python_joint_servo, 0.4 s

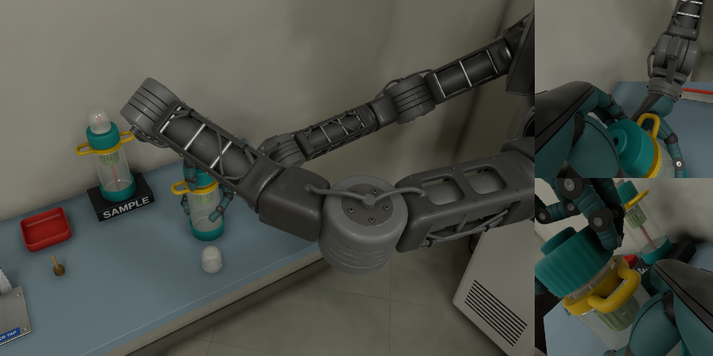R joints 54 -13 -67 49 13 -17 109, 630 312 70, 7 93 -35, 100 -7 1, 48, tips 16 13 124, 20 74 125, 4 78 125, -13 81 122. L joints 85 47 -74 64 114 -83 -62, 626 298 169, -2 1 -100, -19 98 1, 72, tips 16 -4 124, 24 -90 126, 6 -90 126, -10 -41 60. Torso joints 256. Base. Camera 231 874 727, 31 -70 -65, -92 -40 0
right.servo_j([0.948, -0.232, -1.166, 0.859, 0.234, -0.289, 1.901])
right.gripper.move(0.048)
right.move_thumb(0.016, 0.013, 0.124)
right.move_index(0.020, 0.074, 0.125)
right.move_middle(0.004, 0.078, 0.125)
right.move_ring(-0.013, 0.081, 0.122)
left.servo_j([1.477, 0.822, -1.297, 1.116, 1.994, -1.451, -1.090])
left.gripper.move(0.072)
left.move_thumb(0.016, -0.004, 0.124)
left.move_index(0.024, -0.090, 0.126)
left.move_middle(0.006, -0.090, 0.126)
left.move_ring(-0.010, -0.041, 0.060)
torso.move(0.256)
base.move(0.000, 0.000, 0.000)

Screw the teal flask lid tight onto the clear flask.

right.servo_j([0.946, -0.232, -1.166, 0.857, 0.233, -0.288, 1.901])
right.gripper.move(0.033)
right.move_thumb(0.017, 0.041, 0.119)
right.move_index(0.020, 0.056, 0.121)
right.move_middle(0.004, 0.066, 0.122)
right.move_ring(-0.012, 0.076, 0.121)
left.servo_j([1.518, 1.041, -1.414, 1.559, 1.613, -1.050, -0.093])
left.gripper.move(0.069)
left.move_thumb(0.015, -0.005, 0.124)
left.move_index(0.024, -0.089, 0.126)
left.move_middle(0.007, -0.089, 0.126)
left.move_ring(-0.010, -0.040, 0.065)
torso.move(0.258)
